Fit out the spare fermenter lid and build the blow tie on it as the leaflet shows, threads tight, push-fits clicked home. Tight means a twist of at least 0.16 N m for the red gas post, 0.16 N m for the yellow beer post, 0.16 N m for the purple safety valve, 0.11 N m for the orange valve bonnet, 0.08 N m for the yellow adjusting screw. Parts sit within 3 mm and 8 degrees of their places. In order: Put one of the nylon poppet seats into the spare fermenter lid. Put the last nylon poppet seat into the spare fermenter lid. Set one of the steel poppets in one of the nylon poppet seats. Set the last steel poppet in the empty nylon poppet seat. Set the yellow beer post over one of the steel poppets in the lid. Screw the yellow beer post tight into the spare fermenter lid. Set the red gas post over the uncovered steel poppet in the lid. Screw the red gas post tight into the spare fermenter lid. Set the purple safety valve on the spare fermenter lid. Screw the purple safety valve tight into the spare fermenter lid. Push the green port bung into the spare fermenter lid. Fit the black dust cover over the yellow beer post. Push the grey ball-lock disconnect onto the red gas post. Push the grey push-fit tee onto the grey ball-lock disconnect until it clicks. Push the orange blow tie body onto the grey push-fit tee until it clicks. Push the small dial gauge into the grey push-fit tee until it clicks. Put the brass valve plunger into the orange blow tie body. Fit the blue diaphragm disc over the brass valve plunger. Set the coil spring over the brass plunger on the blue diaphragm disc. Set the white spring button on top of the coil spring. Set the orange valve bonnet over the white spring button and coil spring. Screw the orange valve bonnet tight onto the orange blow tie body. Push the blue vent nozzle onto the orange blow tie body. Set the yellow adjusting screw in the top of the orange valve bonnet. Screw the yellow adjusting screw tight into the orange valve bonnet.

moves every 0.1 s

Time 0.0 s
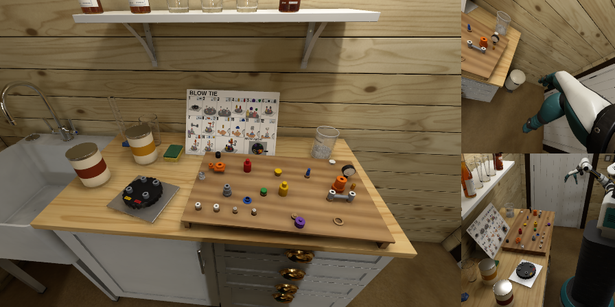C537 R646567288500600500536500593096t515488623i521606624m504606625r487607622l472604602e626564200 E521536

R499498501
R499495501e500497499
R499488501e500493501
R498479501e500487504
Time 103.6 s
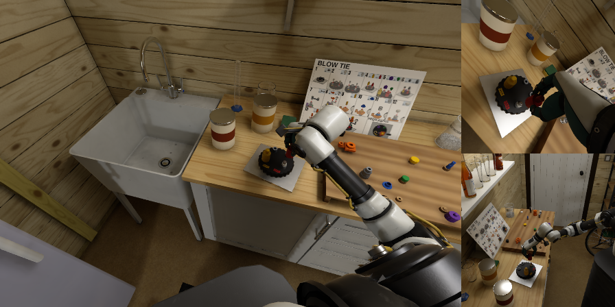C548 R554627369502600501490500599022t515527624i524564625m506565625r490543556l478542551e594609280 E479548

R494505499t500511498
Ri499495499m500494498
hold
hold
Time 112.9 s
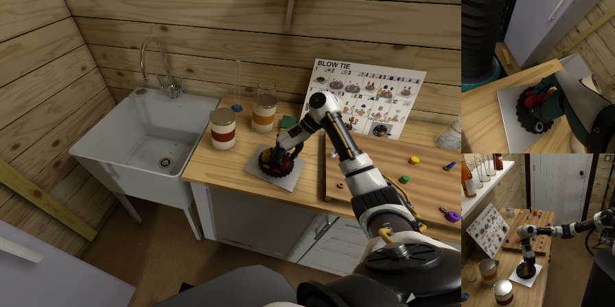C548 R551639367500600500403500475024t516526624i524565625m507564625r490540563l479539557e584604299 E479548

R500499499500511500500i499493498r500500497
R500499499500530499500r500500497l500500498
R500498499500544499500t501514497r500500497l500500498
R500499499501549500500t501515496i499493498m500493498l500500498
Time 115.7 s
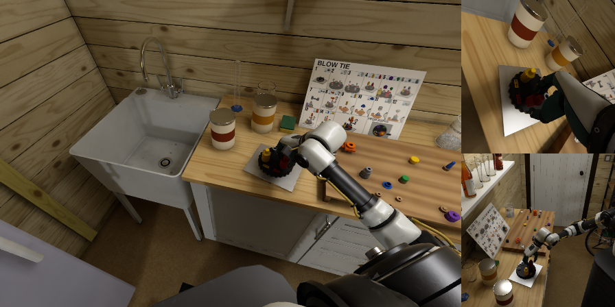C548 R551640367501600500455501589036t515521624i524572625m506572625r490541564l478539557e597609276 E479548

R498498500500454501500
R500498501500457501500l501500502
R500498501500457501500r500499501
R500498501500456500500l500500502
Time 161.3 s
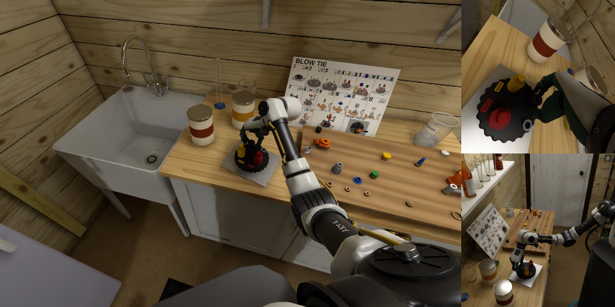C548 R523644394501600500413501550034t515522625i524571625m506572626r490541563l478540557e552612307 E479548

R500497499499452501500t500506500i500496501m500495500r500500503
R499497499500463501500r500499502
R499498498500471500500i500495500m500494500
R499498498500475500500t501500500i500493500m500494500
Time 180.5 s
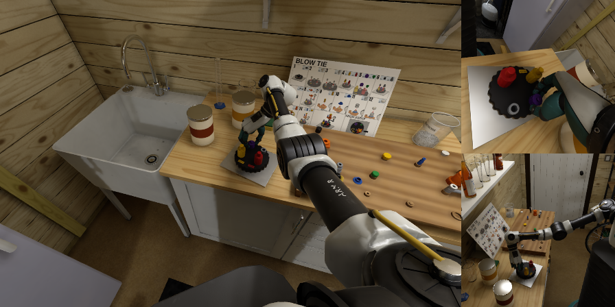C548 R524645393500600500404500473021t515528624i524565625m506565625r490540562l479539556e542587325 E479548

Rl501501498
R499497498500504500500t501523493i498489497m500489496r500500497l500501498
R499497498500512500500t502527490i498487496m500487495l500500498
R499498498501519500500t502528490r500501497l500500498
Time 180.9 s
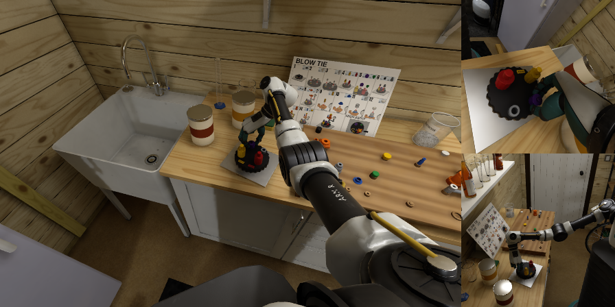C548 R524645393500600500401500483021t515528624i525564625m506564625r490540559l479540553e543591323 E479548

R500498498501523500500i497487496l500501498
R499497498500525500500m500486494
R499498498500534500500r499501499l500501499
R499498499500544500500
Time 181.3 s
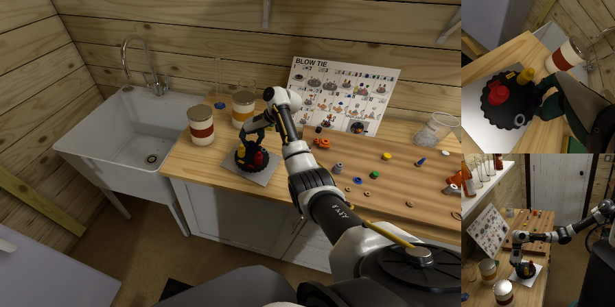C548 R524645393501600500403501525021t514528624i523564625m507565625r490541557l478541552e550605314 E479548

R500498498501550500500
R500498499500551500500t504528490r500502499l500501499
R500498499500552500500
R500498499500552500500
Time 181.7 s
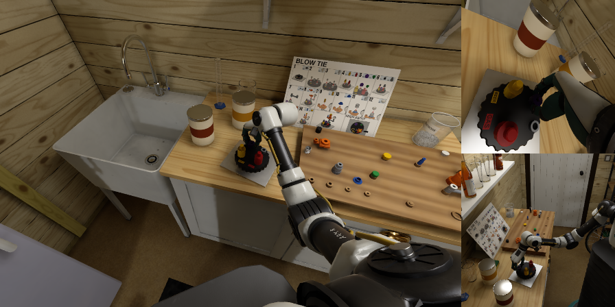C548 R524645394500600500445500583021t514529624i524564625m507565625r490543556l478542551e550618300 E479548

R500498499501552499500
R500498499500552499500
R500497499500552499500
R501497499500550499500t510527490m498483493
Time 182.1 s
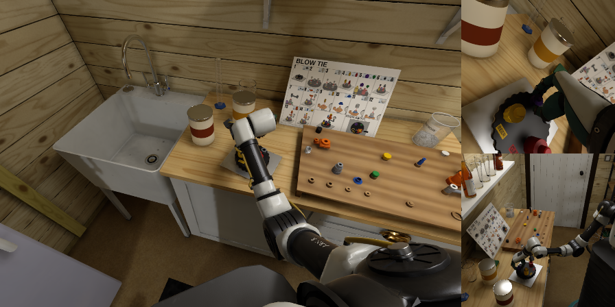C548 R523645394499600499514501599019t507530623i524562625m508566626r490543556l478542551e536622295 E479548

R502497498501534499500
Rt515527490i498489496
Rt517527490
hold
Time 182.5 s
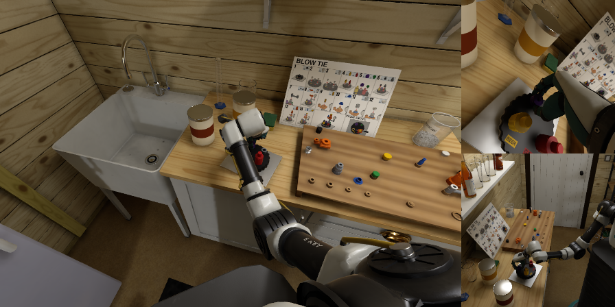C548 R523645393499600501533500594019t508530623i525562625m507566626r490543556l478542551e530621294 E479548

hold
Rt518527490i496488496
hold
R502496498499500499500t511515496i498493498m499490496
R502497498500496499500t501502500i500499500m500499500
R502497498500495499500t499498500i500502500m500502500
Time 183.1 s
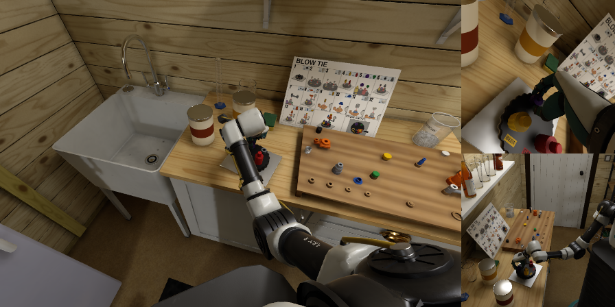C548 R523645393500600500531500595020t508530624i525563625m506567626r490543556l478542551e530621294 E479548

R502497498t500497500i500504500m500504500
R501497499500499500500t501491499i500508499m500508499r500499502l500499501
Rt504492500i499508499m500505499r500498504l500498504
R501493499500501500500t505495501i498506500m500502500r500497505l501497504
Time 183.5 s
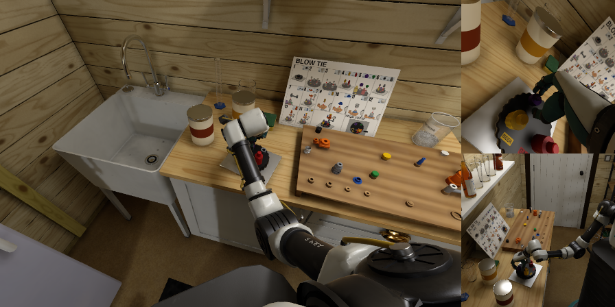C548 R524645394500600500528500596036t509522623i525571625m507574625r490542558l478541552e531621295 E479548

R505483498499504500500t505499501i499502500m500499500r500499506l501499505
R512477497500509500500t504503500i499500500r500500506l501499505
R521481495500514500500t503512498i499495499m500495498r500500503l501500503
R533487492500518500500t501503500i499500500m500498499r500500502l500500502
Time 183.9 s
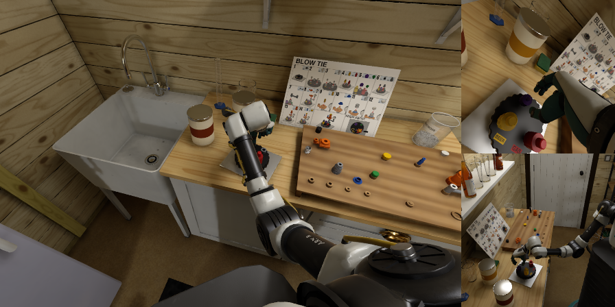C548 R529638393500600500539500592032t515525624i524572625m507572625r490540565l479539558e532620297 E479548

R544489490500519500500t501510498i500495500m499494499r500500499l500500499
R551490489500520499500t500499501i500501501m500500501r500500501l500500501
R552490489500520499500t500495501i501500500m500501501
R552490488500520500500i500501500
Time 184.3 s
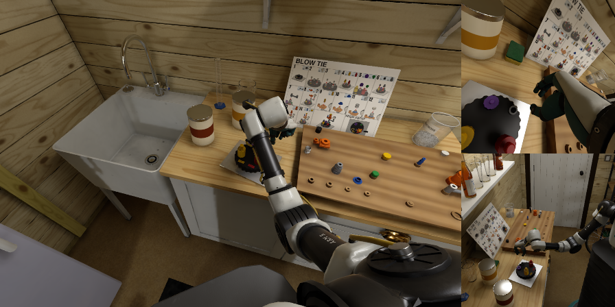C548 R549635389500600500564499577028t515528624i523571625m506570625r490540566l479539559e544620297 E479548

R552492487500520500500
R553493487500520500500
R553495486499520500500t500499500
R554496485499520499500
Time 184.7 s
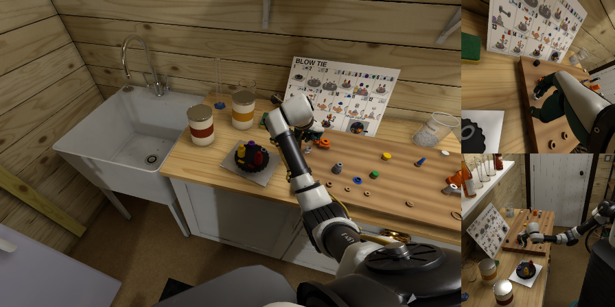C548 R571633384500600500583500556032t515523624i523571625m506570625r490540566l479539559e561618297 E479548

R554497483500520499500
R552498481500520500500
R549498479500520500500
R544498479500520499500
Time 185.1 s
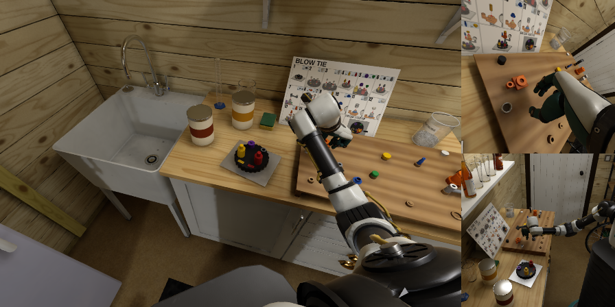C548 R592633377500600500596500530032t515523624i523571625m506570625r490540566l479539559e579612294 E479548

R538498479500520499500
R536499478500520500500
R537499476500520500500
R539499474500520500500
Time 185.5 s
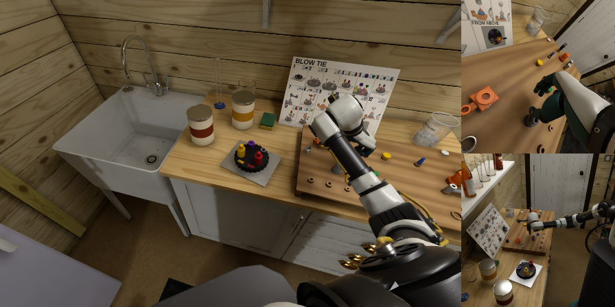C548 R608633368500600500600500501032t515523624i523571625m506570625r490540566l479539559e594604289 E479548

R539500474500521500500
R538500475500521500500
R532499478500520500500
R524502482500518500500
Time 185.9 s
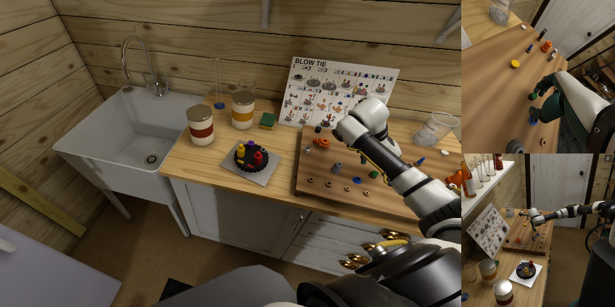C548 R624634358500600500596500472032t515523624i523571625m506570625r490540566l479539559e608590284 E479548

R515508488499514500500
R507510493499509500500
R501506497500504500500
hold
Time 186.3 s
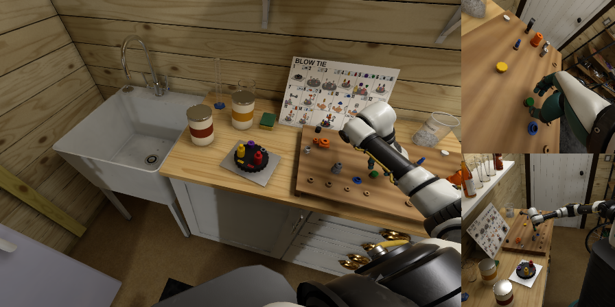C548 R628637355500600500591500459032t515523624i523571625m506570625r490540566l479539559e608590284 E479548

hold
hold
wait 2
R499498500
R499499501
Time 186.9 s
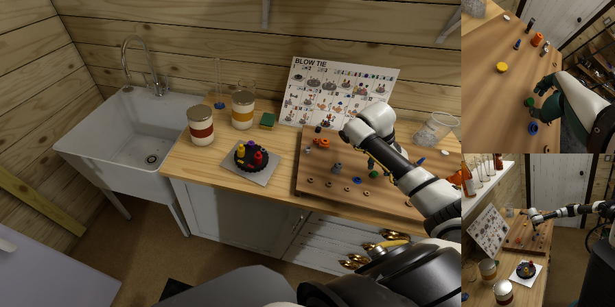C548 R628637355500600500591500459032t515523624i523571625m506570625r490540566l479539559e608590284 E479548

R499499501
hold
hold
R494496501500497500500
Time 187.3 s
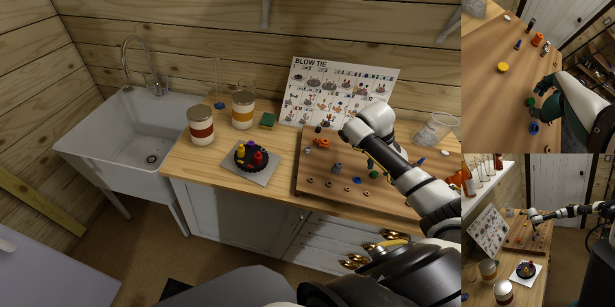C548 R628637356500600500591500459032t515523624i523571625m506570625r490540566l479539559e607591284 E479548

R489494504500492500500
R484491507500486499500
R480490509500483499500
R477489510500481500500
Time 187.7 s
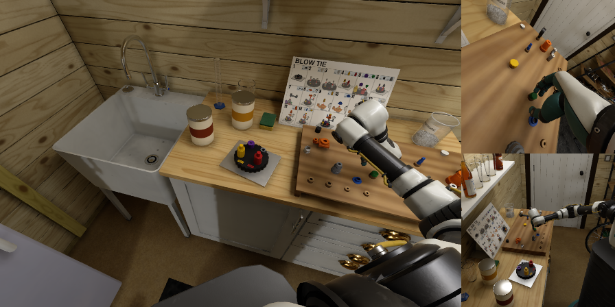C548 R622634359501600500598499478032t515523624i523571625m506570625r490540566l479539559e607592284 E479548

R477488510500481500500
R477488510500480500500
R478489510500481500500
R480490509500481500500
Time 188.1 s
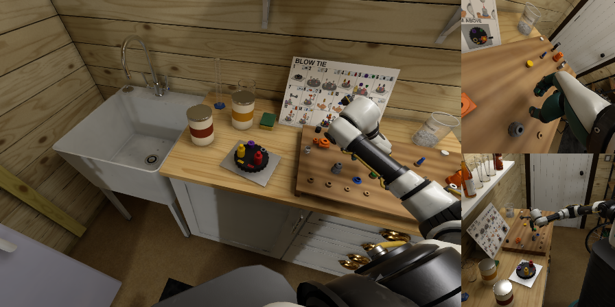C548 R613630363501600500600499506032t515523624i523571625m506570625r490540566l479539559e607592283 E479548

R483493508500482501500
R487499506500487500500
R490506505
R493506503
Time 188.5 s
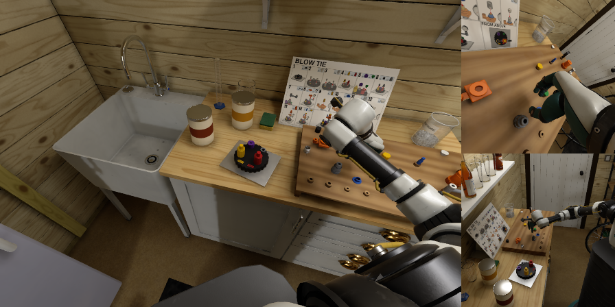C548 R608631366501600500598499521032t515523624i523571625m506570625r490540566l479539559e605594283 E479548

hold
R498499500500500500500
R499498499
hold
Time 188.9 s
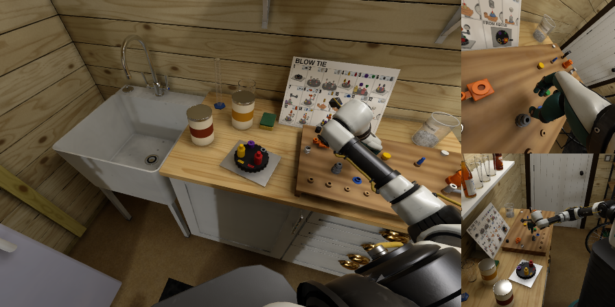C548 R608631366501600500598499521032t515523624i523571625m506570625r490540566l479539559e604596283 E479548

hold
B498498500
B494493499
B487485498
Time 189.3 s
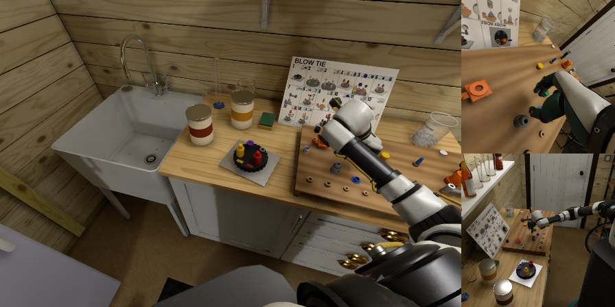C548 R609631366501600500598499521032t515523624i523571625m506570625r490540566l479539559e605596283 E479548

B482479498
B479477497
B480478497
B484482498
